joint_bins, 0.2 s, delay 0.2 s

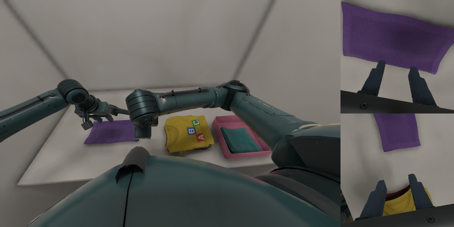R joints 69 15 -79 122 50 -103 17, 368 22 961, 40 11 -91, 91 -18 37, 38. L joints 68 47 -77 105 66 -83 46, 491 200 904, 21 -2 -98, 18 98 2, 40. Torso joints 411. Base. Head -14 50. Camera 104 -19 1334, 62 -16 -77, -24 -97 0

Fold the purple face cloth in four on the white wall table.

128 128 128 128 128 128 128 89 128 128 128 128 128 128 129 94 128 128 128 128 128 128
